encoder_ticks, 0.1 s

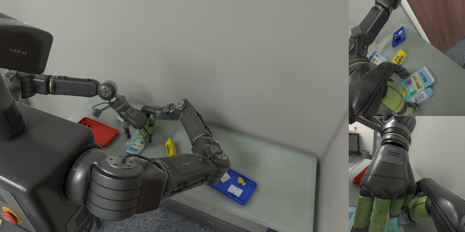R joints 58 25 -69 70 116 -52 -44, 504 13 19, -26 42 -87, 38 87 31, 13, tips 16 34 124, 24 61 126, 6 61 125, -10 40 66, -21 39 60. L joints 70 31 -88 94 96 -47 -37, 436 -10 17, 1 -8 -100, 1 100 -8, 70, tips 15 -4 124, 24 -89 125, 6 -90 126, -10 -40 66, -21 -39 60. Torso joints 380. Base. Camera -190 -440 773, 70 31 -65, 42 -91 1
2705,2335,1262,2840,3362,1455,1545,13,16,34,124,24,61,126,6,61,125,-10,40,66,-21,39,60,2849,2398,1048,3122,3137,1513,1628,70,15,-4,124,24,-89,125,6,-90,126,-10,-40,66,-21,-39,60,380,0,0,2048

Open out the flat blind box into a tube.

2701,2332,1262,2834,3363,1456,1538,17,13,29,125,24,61,126,6,61,125,-10,40,66,-21,39,59,2847,2395,1046,3116,3138,1511,1622,68,15,-8,124,24,-87,125,6,-87,126,-10,-40,65,-21,-39,60,379,0,0,2048
